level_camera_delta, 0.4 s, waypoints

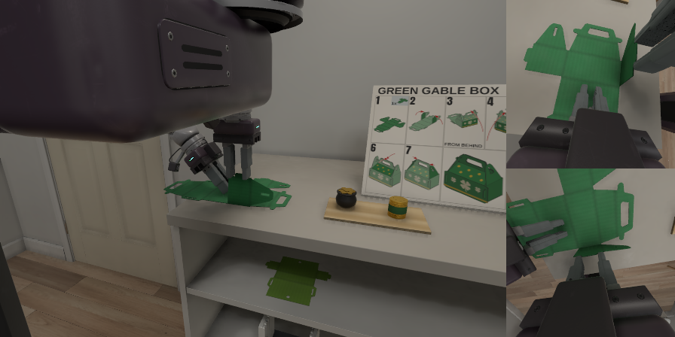R -38 207 622, 0 100 1, 93 0 -36, 29. L -74 270 698, 60 76 -23, -35 -1 -94, 14. Base. Camera 290, -1 30 95, 100 2 0

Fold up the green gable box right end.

R496501489499499500494 L500503499500500501500 B500500500
